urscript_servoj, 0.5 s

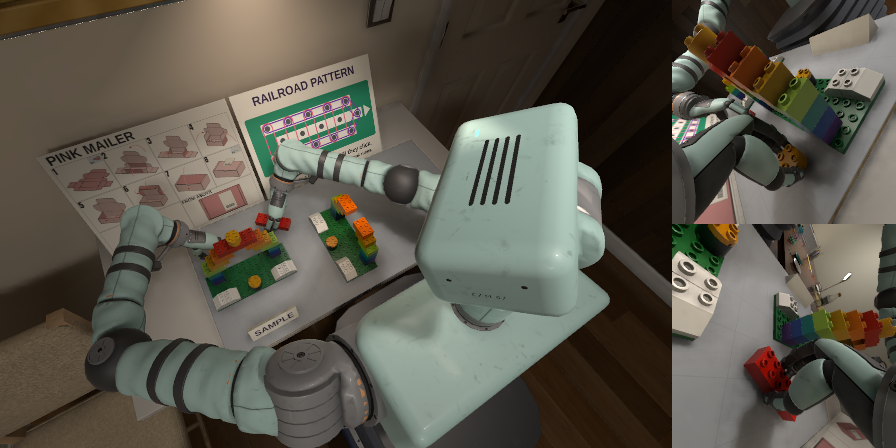R joints 75 0 -44 38 115 -95 -77, 508 130 26, 19 22 -96, -76 65 0, 26, tips 13 19 104, 19 57 105, 3 58 105. L joints 55 64 -54 75 146 -96 -64, 483 309 28, -1 0 -100, 28 96 0, 24, tips 13 -20 104, 17 -57 105, 3 -56 105. Torso joints 252. Base. Camera 35 232 798, 42 -28 -86, -50 -86 4
servoj([1.3102, -0.0085, -0.7593, 0.6550, 2.0087, -1.6512, -1.3499]) # right
rq_move(174) # right
set_thumb([0.013, 0.019, 0.104]) # right
set_index([0.019, 0.057, 0.105]) # right
set_middle([0.003, 0.058, 0.105]) # right
servoj([0.9543, 1.1168, -0.9348, 1.3081, 2.5418, -1.6726, -1.1175]) # left
rq_move(179) # left
set_thumb([0.013, -0.020, 0.104]) # left
set_index([0.017, -0.057, 0.105]) # left
set_middle([0.003, -0.056, 0.105]) # left
set_torso([0.252])
set_base([0.000, 0.000, 0.0000])

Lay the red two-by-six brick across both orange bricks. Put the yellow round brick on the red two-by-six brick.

servoj([1.3353, 0.0385, -0.7501, 0.7678, 2.0486, -1.7102, -1.2280]) # right
rq_move(220) # right
set_thumb([0.014, 0.035, 0.100]) # right
set_index([0.017, 0.047, 0.103]) # right
set_middle([0.004, 0.050, 0.103]) # right
servoj([1.0202, 1.1783, -0.9602, 1.3606, 2.6107, -1.7009, -1.0614]) # left
rq_move(224) # left
set_thumb([0.014, -0.034, 0.101]) # left
set_index([0.017, -0.045, 0.102]) # left
set_middle([0.003, -0.052, 0.104]) # left
